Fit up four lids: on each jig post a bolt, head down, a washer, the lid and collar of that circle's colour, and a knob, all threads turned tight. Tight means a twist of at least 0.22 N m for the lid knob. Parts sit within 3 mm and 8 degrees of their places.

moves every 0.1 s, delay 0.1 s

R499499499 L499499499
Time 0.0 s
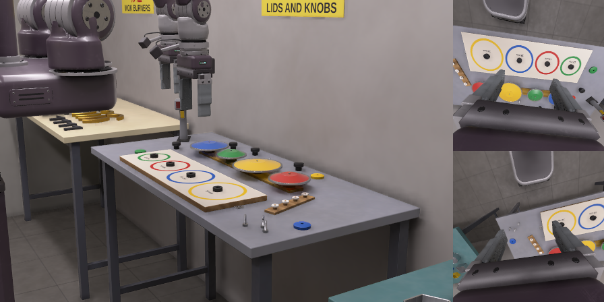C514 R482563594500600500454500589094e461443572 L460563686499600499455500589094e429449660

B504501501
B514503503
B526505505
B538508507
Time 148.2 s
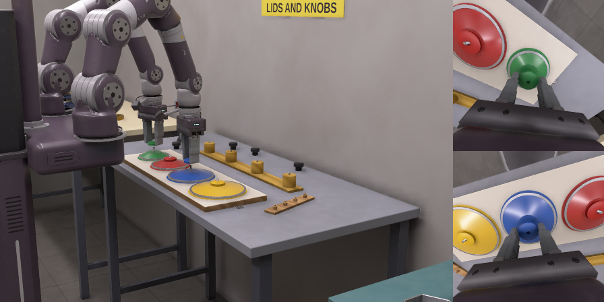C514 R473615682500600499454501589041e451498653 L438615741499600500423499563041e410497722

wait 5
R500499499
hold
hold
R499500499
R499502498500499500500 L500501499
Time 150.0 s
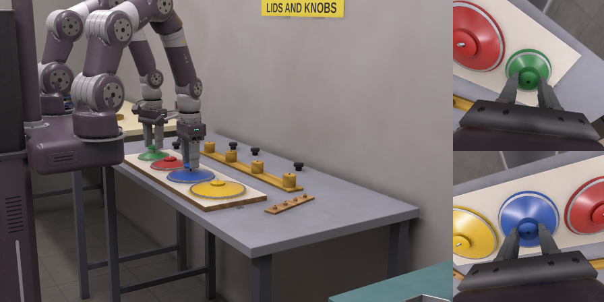C514 R473619681500600499453501588041e452501655 L438619741499600500423499564041e412499723

R499504499 L500504499
R499504500 L499504499
R499503500 L499503500
R500501499 L500501500
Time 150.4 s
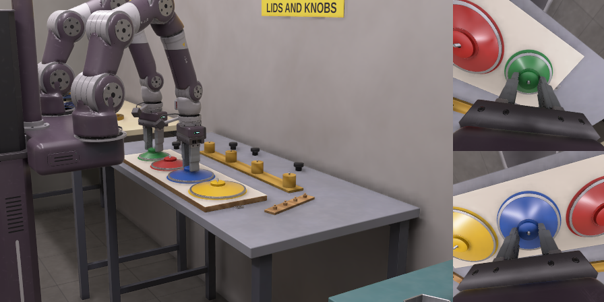C514 R473622681500600499453501588041e453502656 L438621741499600500423499564041e413501724

hold
hold
hold
hold
R499499500501500500514 L499499499500500499514
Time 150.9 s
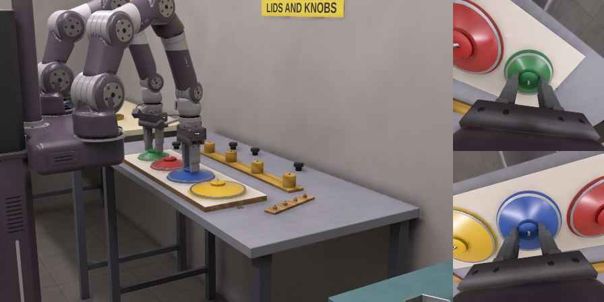C514 R473622681500600499453501588041e453502656 L438622741499600500423499564041e413501724

hold
hold
hold
R500498499 L500498500
R499491499 L500491500
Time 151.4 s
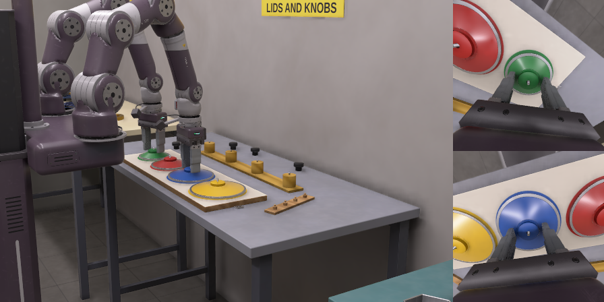C514 R473622681500600500453500588055e453502656 L438621741500600500423500564055e413501724

R499483499500500500494 L499483499500500500494
R499479499 L498480498
R500480499 L500481499
R500488499 L500488499
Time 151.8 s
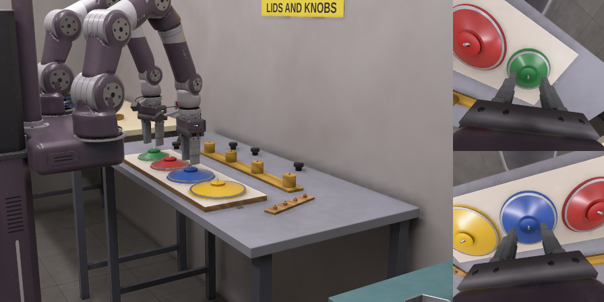C514 R473615681500600500453500588049e451498653 L438615741500600500423500564049e410497722

hold
hold
hold
R499499499
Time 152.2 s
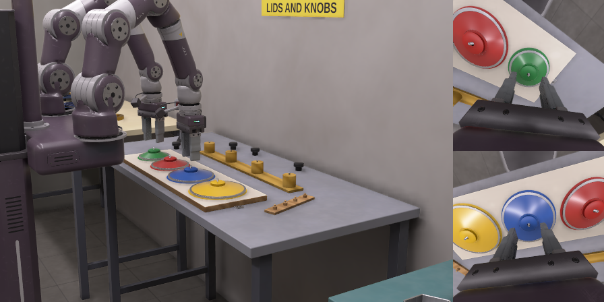C514 R474613681500600500453500588049e450497652 L438613741500600500423500564049e408496721

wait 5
L500499499
hold
hold
hold
B506505500
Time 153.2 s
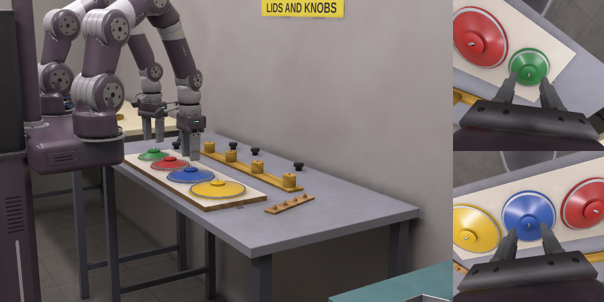C514 R473613681500600500453500588049e450497652 L438613741500600500423500564049e408496721

B516513500
R500500502 B526522500
B534530500
B541535500
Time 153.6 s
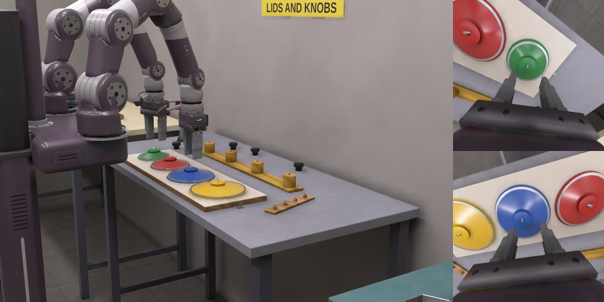C514 R476613688500600501453499588049e452497659 L441612748500600500423500564049e411496729

B544538500
B544538500
B542537500
B537532501
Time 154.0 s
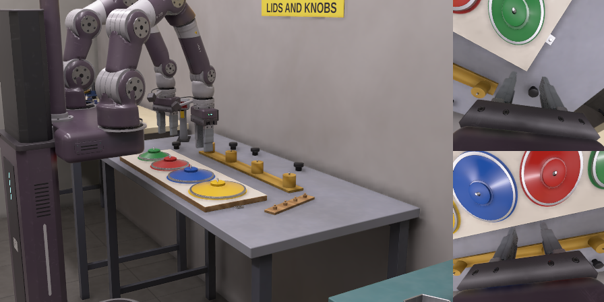C514 R483613713500600500453500588049e459497683 L448613773500600500423500564049e418496753

B530525501
B520517500
B509508500
hold
